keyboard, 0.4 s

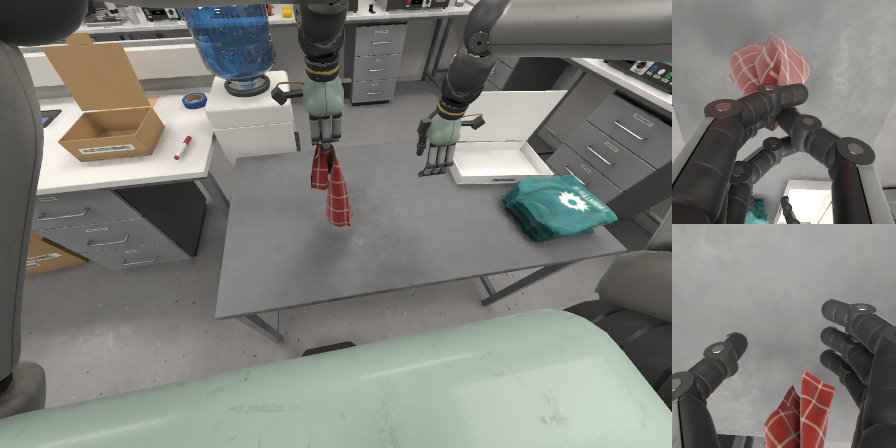R 248 412 499, -1 100 10, 16 10 -98, 59, tips 0 -39 145, 23 37 147, 0 37 147, -23 38 147. L -27 320 462, -2 100 10, -16 -10 98, 0, tips 0 4 143, 23 8 141, 0 -11 147, -23 12 140. Base. Head -10 55. Camera 1428, 0 82 57, 100 0 0

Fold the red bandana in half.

R> d28 f12 s7 L> d34 r1 s4
